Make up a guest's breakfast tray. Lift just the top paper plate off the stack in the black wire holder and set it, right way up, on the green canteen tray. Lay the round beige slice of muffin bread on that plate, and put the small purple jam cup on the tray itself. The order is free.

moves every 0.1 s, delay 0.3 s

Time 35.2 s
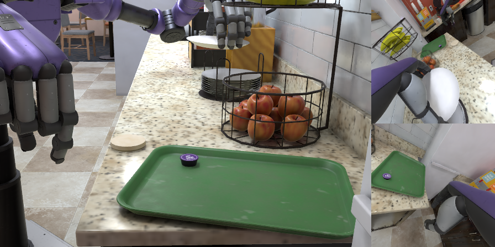C518 R441564417500600500580500441033t526541718i526624720m511576630r483570616l463568605e300497388 L525543610501600501488499599168t526538703i537304710m507300709r478306707l451310674e484537730

L479493476494505501500e513502484
L479493475495506501500
L477493472496507501500
L476493470496507501500
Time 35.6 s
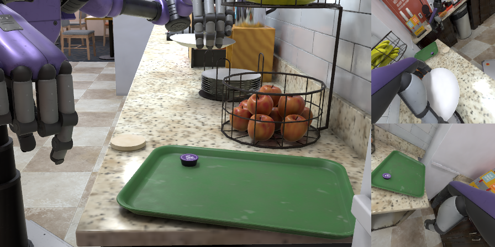C518 R441564417500600500580500441033t526541718i526624720m511576630r483570616l463568605e299496388 L514540597501600503500497600168t526538703i537304710m507300709r478306707l451310674e490528727

L474492467
R499499501 L471490463
L470488458498499500500
L471487455498498500500
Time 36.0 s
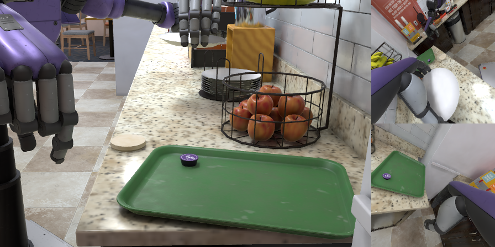C518 R442564417500600500580500441033t526541718i526624720m511576630r483570616l463568605e299496388 L504538584500600500509500600168t526538703i537304710m507300709r478306707l451310674e499534711

L473487455497497500500
L474487455496497500500
L475486454496497500500
L477486453497497500500
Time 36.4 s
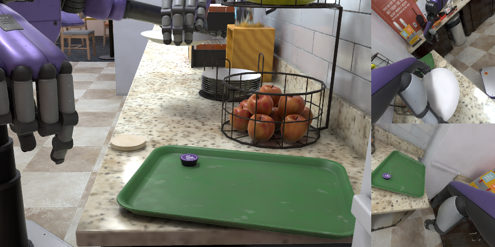C518 R442564417500600500580500441033t526541718i526624720m511576630r483570616l463568605e299496388 L491533563500600501505499600168t526538703i537304710m507300709r478306707l451310674e510534686

L481488452497497500500
L484490451497497500500
L489493449496497500500
L494496448496497500500
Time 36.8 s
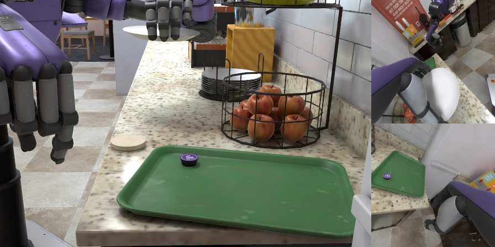C518 R442564417500600500580500441033t526541718i526624720m511576630r483570616l463568605e300496388 L482528545501600501500499600168t526538703i537304710m507300709r478306707l451310674e516530659

L499501448497497500500
L503505449497496500500
L508508450496493500500
L513511451496488499500
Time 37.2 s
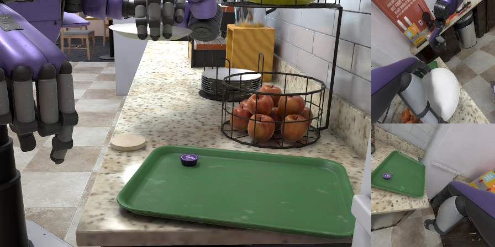C518 R441564417500600500580500441033t526541718i526624720m511576630r483570616l463568605e299496388 L479526522500600501495499600168t526538703i537304710m507300709r478306707l451310674e517527636

L516514453496484498500
L518516454496483498500
L521518456496484498500
L524519458496484498500
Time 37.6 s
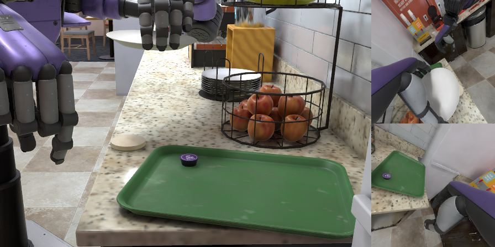C518 R442564417500600500580500441033t526541718i526624720m511576630r483570616l463568605e299496388 L483530500499600502482498598168t526538703i537304710m507300709r478306707l451310674e514526620

L526521460496484498500
L527522461496484498500
L528523462496484498500
L529524463497484497500
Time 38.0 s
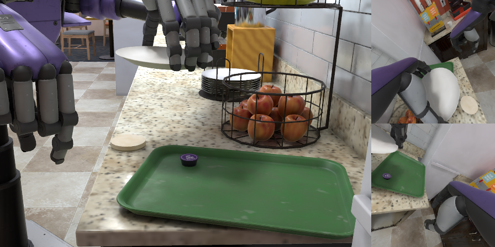C518 R442564417500600500580500441033t526541718i526624720m511576630r483570616l463568605e299496388 L493538480499600501458498591168t526538703i537304710m507300709r478306707l451310674e510526607

L529524464497484497500
L529524464497484497500
L530524464497484497500
L529524464497484496500e481502470
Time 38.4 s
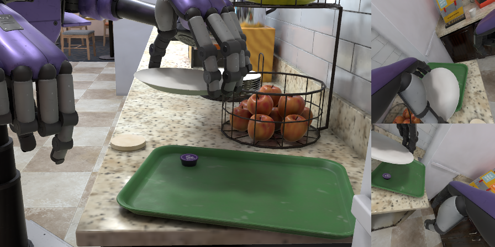C518 R442564417500600500580500441033t526541718i526624720m511576630r483570616l463568605e299496388 L505548463498600501437498578168t526538703i537304710m507300709r478306707l451310674e504527594

L529524464496483496500e478500466
L529523464496483496500e474500464
L527528468496484496500e472502464
L525535471496485495500e470505466
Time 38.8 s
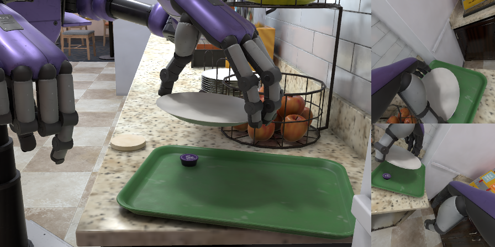C518 R442564417500600500580500441033t526541718i526624720m511576630r483570616l463568605e299496388 L518559446498600502420497560168t526538703i537304710m507300709r478306707l451310674e495525579

L519538478496489495500e476506476
L513538487e489504489
L508533495e498505499
L505526500e501505502
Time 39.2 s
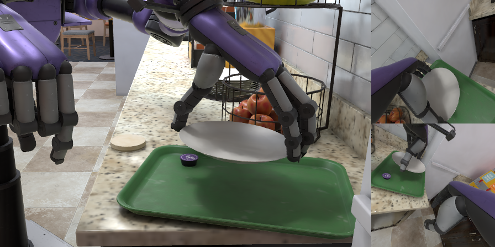C518 R442564417500600500580500441033t526541718i526624720m511576630r483570616l463568605e299496388 L529572431497600503409496541168t526538703i537304710m507300709r478306707l451310674e483522563

L502518501e500504501
L501514502t499498501r500501500e497504498
L501508503t500499500e494503495
L500503503t500501500i500499500m500499500r500499500e492502492
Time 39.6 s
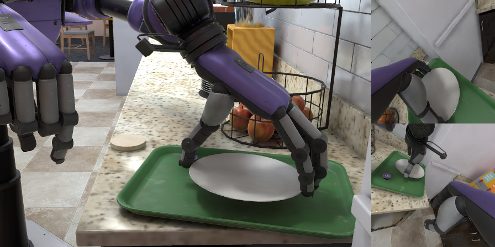C518 R442564417500600500581500441033t526541718i526624720m511576630r483570616l463568605e299496388 L532585428501600501408500539168t526538703i537304710m507300709r478306707l451310674e485522565

Lt497502499i500498499m500498499r500497499l500498499
Lt500504498i500497497m500497497r500496497l500497497
Lt501504498i500493494m500494494r500493495l500493495
Li500491492m500494494r500488490l500488490
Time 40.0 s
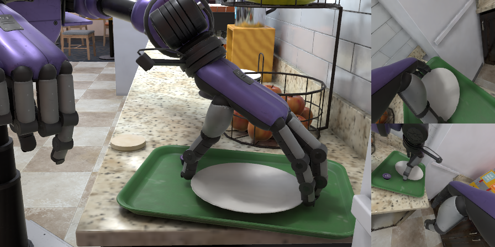C518 R442564417500600500581500441033t526541718i526624720m511576630r483570616l463568605e299496388 L533588428501600499408502539168t526539703i537303710m507299709r478306707l451310674e486522566

Lr500491492l500489491
Lm500499499r500493494
hold
hold
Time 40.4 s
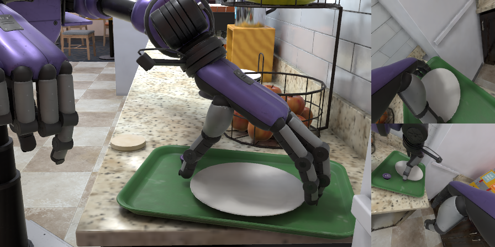C518 R442564417500600500581500441033t526541718i526624720m511576630r483570616l463568605e299496388 L533589428501600499408501539168t526542701i537296703m507293702r478296700l451301667e486522566

hold
hold
hold
L499498501
hold
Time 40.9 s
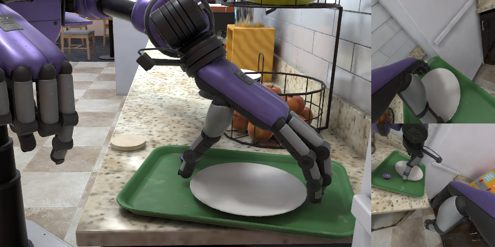C518 R442564417500600500581500441033t526541718i526624720m511576630r483570616l463568605e299496388 L533589428501600499408501539168t526543701i537293701m507293702r478292696l451296662e486522566

L499498502
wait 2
L499497501
L498490501
L497481503
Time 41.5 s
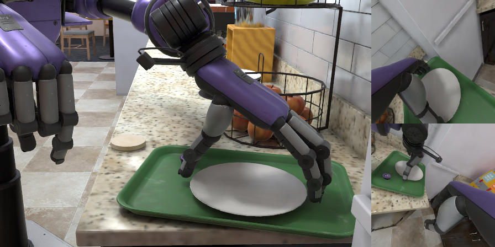C518 R442564417500600500581500441033t526541718i526624720m511576630r483570616l463568605e299496388 L533588428501600499408501539168t526543701i537293701m507293702r478292696l451296662e486522567

L492473510
L485470519500501500500t500495502i500504504m500504504r500505504l500507506
L478477527501505500500t500489507i500512510m500512510r500513510l500515512e515499518
L473488533502508501500t500488508i500512510m500512510r500513510e519503526
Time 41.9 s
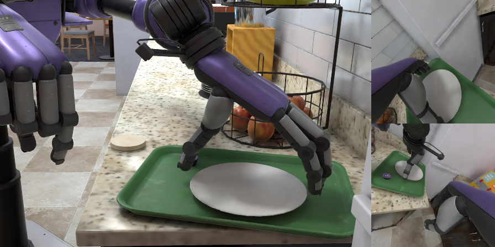C518 R441564417500600500581500441033t526541718i526624720m511576630r483570616l463568605e299496388 L531580431502600498408503539168t526543701i537293701m507293702r478292696l451296662e488520569

L471496536503509502500t500491506i500513509m500513509r500513509l500511508
L470500538504509503500t500497502i500513508m500513508r500512508l500510507
L469500538504510504500i500513507m500513506r500512506l500510507
L468501539504510504500t500498501i500513506m500513504r500512504l500510506e512508525
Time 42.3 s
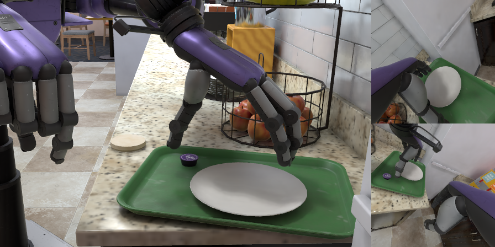C518 R442564417500600500581500441033t526541718i526624720m511576630r483570616l463568605e299496388 L520575443505600496412507547168t526531709i537306711m507306713r478306707l451311674e500522585

L468501538504509504500t500490506i500513503m500512501r500512501l501509505
L467502537505509503500t500488507i500510501m500512500r500513500
L465503536505509503500t501487506i500511500m500512500r500512500
L464501534505509503500t501485503i500510499m500513500r500512500l500506503e506505517
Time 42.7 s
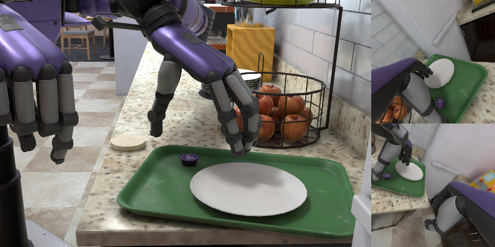C518 R442564417500600500581500441033t526541718i526624720m511576630r483570616l463568605e299496388 L507575460505600495420507559168t526528711i537322720m507322719r478321713l451323682e507526601

L463501533504508503500t500485502i500511500m500513500r500512500l500509504e504503513
L462501533504506503500t500488501i500511500m500512500r500512500l500510504e502504510
L461502531504504502500i500512500m500512500r500512500l500509504e501505506
L461501529504504502500t500495498i500512500m500511500r500512500l500507503
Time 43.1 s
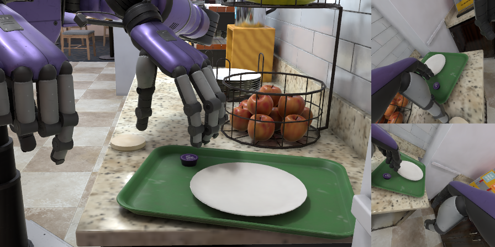C518 R441564417500600500581500441033t526541718i526624720m511576630r483570616l463568605e299496388 L491575475504600496428506569146t526510718i537337719m507339719r478337713l452331686e511529612

L462502526504504502500t500491499i500510500m500505500r500505500l500512503
L467501522504504502500t500490500i500505500m500504500r500504500l500509502
L474501516t500488500l500504500
L482500511504502502500t500487500l499496498e498500495
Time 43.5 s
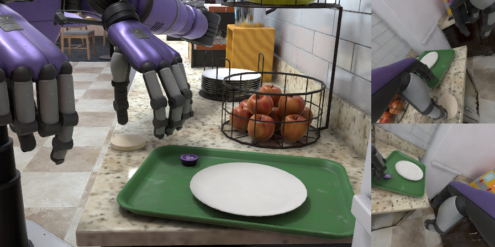C518 R442564417500600500581500441033t526541718i526624720m511576630r483570616l463568605e299496388 L474576487504600496432506573121t526499718i537352719m507352719r478351713l452343691e512531616

L490500505t500498500i500502500l499496497e499499497
L496500502t500491500i500507500m500504500
Lt500499500i500501500m500500501l499496498
Lt500488500i500503500m500502500l499498499
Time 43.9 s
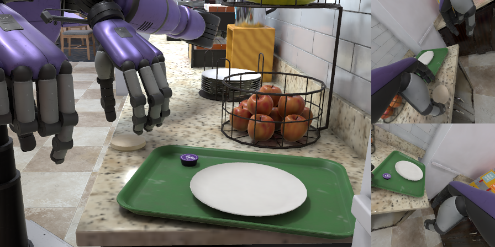C518 R442564417500600500581500441033t526541718i526624720m511576630r483570616l463568605e299496388 L466576492503600498434504575105t526485718i537354719m507354719r478353713l453352693e512531616

Lt500499500i500496500m500498500
hold
Lt500504500
hold
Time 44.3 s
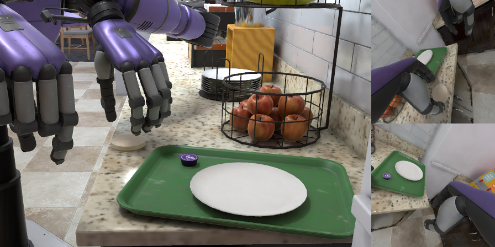C518 R441564417500600500581500441033t526541718i526624720m511576630r483570616l463568605e299496388 L466576493502600499434502575096t527479718i537357719m507355719r478353713l452350691e511531615

Lt500501500
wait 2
L500507501t500499500r500505500l500505500
L500516501t500496500i500502500m500501500
L500521501t500497500i500503500m500503500r500503500l500503500
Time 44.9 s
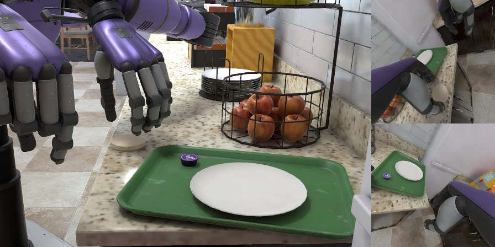C518 R441564417500600500581500441033t526541718i526624720m511576630r483570616l463568605e299496388 L466577493502600499434502575101t526482718i537355719m507354719r478353713l452350691e511531615

L500520500t500498500i500501500m500501500r500501500
L499515501t500497500i500502500m500502500
L499510501t500499500i500501500
L499504501t500497500i500502500
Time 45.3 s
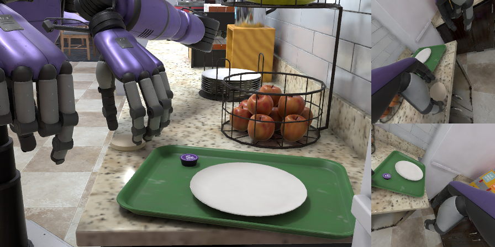C518 R442564417500600500581500441033t526541718i526624720m511576630r483570616l463568605e299496388 L466585493502600500434501575097t527479718i537357719m507356719r479357713l452354691e511536617

Lt500499500i500501500
Lt500496500i500502500m500501500
Lt500499500i500501500r500505500l500505500
Lt500497500i500502500m500502500r500506500
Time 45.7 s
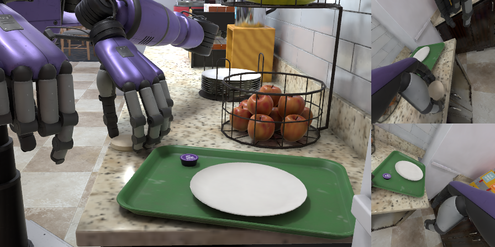C518 R442564417500600500581500441033t526541718i526624720m511576630r483570616l463568605e299496388 L466588493502600499434502575093t527477718i537358719m507357719r479357713l452354691e510538618

Lt499496500i500505500m500505500l500505500
Lm500505500r500505500l500505500
Lt500496500i500505500m500505500r500505500l500505500
Lt500497500i500505500m500505500r500505500l500505500
Lt500501500i500501500m500505500r500505500l500505500
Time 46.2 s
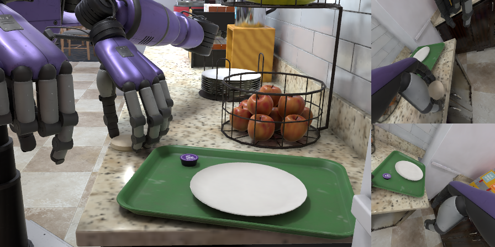C518 R442564417500600500581500441033t526541718i526624720m511576630r483570616l463568605e299496388 L466588493502600499434502575086t526473718i536362719m507360719r479363713l452359691e510538618

Lm500505500r500505500l500505500
Lt500498500i500501500m499500500r500502500l500502500
Lt501494500i500503500m500499500
hold
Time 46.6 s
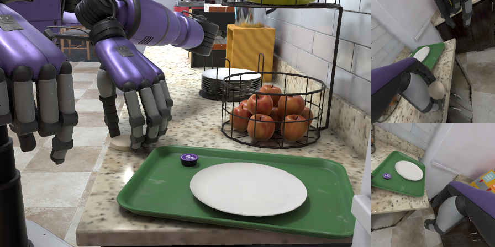C518 R442564417500600500581500441033t526541718i526624720m511576630r483570616l463568605e299496388 L466588493502600499434502575081t526473718i536365720m507366719r479369713l452366691e510538618

L499495501t500495499i500503499m500502499r499500500e501497499
L499488501i500504499r500501500l500501500e501495498
L500480500t500496499e501491497
L502475499i500503500r500501500
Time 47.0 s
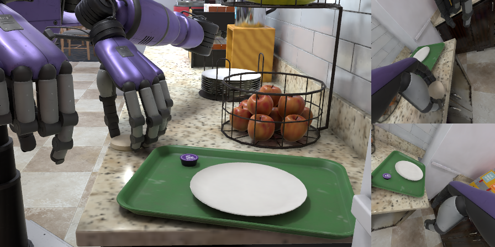C518 R442564417500600500581500441033t526541718i526624720m511576630r483570616l463568605e299496388 L466588493502600499434502575080t526471718i537365720m507365720r479371713l452367691e511537618

L511475497
L520480494
L520486494
L514491496
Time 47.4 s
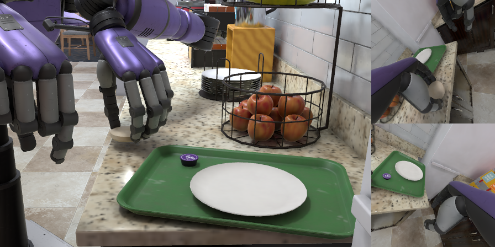C518 R441564417500600500581500441033t526541718i526624720m511576630r483570616l463568605e299496388 L468579492502600499434502575078t526470717i537366719m507366719r478372713l452368691e512532617

L506495499
L501498500
hold
hold
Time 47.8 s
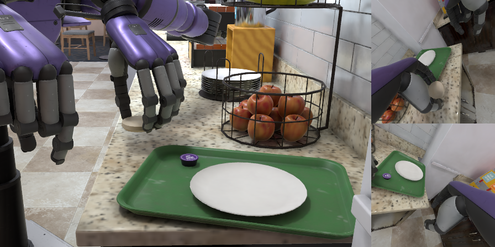C518 R441564417500600500581500441033t526541718i526624720m511576630r483570616l463568605e299496388 L476574490501600500434501575077t526470717i537366719m507366719r478372713l452368691e513529618

hold
hold
L503498493500501500500
L508498484500502500500
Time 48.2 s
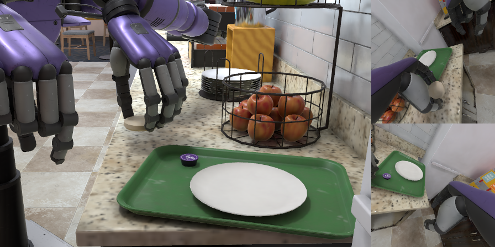C518 R441564417500600500581500441033t526541718i526624720m511576630r483570616l463568605e299496388 L476574490502600499434502575077t526470717i537367719m507367719r478372713l452368691e513530618

L513497474500503500500i500503500m500501500e498496489
L518496468499504500500
L522495463499505499500t500497500
L525496460498506499500t500496500m500501500r500501500l500501500
